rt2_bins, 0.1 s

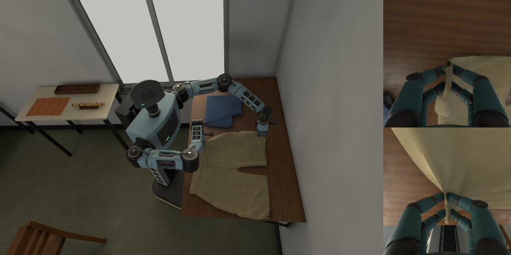R 231 128 45, 0 0 -100, 37 -93 0, 0, tips 18 -10 129, 19 5 127, -19 8 128, -19 -8 128. L 578 335 74, 0 0 -100, 39 -92 0, 0, tips 19 11 129, 19 -5 127, -19 -7 128, -19 9 129. Base. Camera 676 -519 1326, -36 47 -81, 89 45 -13

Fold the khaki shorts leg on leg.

0 129 126 131 128 128 128 254 128 128 128 128 128 128 128 128 128 128 128 128 129 123 136 128 128 128 255 128 128 128 128 128 128 128 128 128 128 128 128 128 128 128
